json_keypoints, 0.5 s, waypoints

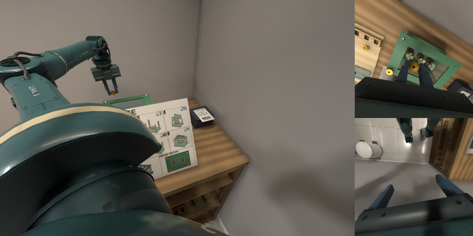R 329 -126 383, 0 0 -100, 0 100 0, 110. L 193 748 228, 1 0 -100, 100 -5 1, 25. Base. Head 53 38. Camera 81 68 542, 47 62 -62, 80 -61 0
{"right": {"points": [329.0, -125.8, 503.4, 329.0, -190.7, 383.3, 329.0, -60.7, 383.4]}, "left": {"points": [192.5, 748.0, 348.1, 215.7, 747.1, 228.3, 170.7, 749.6, 228.0]}, "base": [0.0, 0.0, 0.000], "head": [0.920, 0.671]}

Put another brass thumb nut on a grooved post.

{"right": {"points": [329.1, -125.6, 503.2, 329.1, -190.5, 383.1, 329.2, -60.5, 383.2]}, "left": {"points": [169.2, 775.4, 352.5, 177.1, 781.4, 232.5, 160.8, 769.9, 232.5]}, "base": [-0.4, 0.1, 0.001]}
